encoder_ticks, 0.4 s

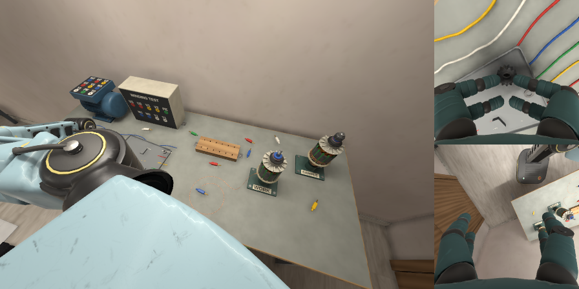R joints 24 144 4 91 -34 115 95, 271 -386 590, 0 0 -100, 0 100 0, 112, tips 19 -66 131, 19 66 131, -19 66 131, -19 -66 131. L joints 88 131 -127 90 -88 51 37, 63 638 21, 0 0 -100, 19 98 0, 16, tips 19 16 109, 19 -16 108, -19 -11 107, -19 11 106. Torso joints 775. Base. Head 42 54. Camera 104 51 646, 44 39 -81, 67 -74 0
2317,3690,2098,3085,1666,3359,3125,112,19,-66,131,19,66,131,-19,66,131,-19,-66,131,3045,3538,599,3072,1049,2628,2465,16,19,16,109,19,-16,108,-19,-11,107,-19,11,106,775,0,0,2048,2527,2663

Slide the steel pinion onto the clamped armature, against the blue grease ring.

2316,3691,2099,3083,1666,3360,3124,112,19,-66,131,19,66,131,-19,66,131,-19,-66,131,2946,3587,732,3294,983,2684,2640,1,19,12,107,19,-10,106,-19,-10,106,-19,10,106,774,0,0,2048,2526,2662
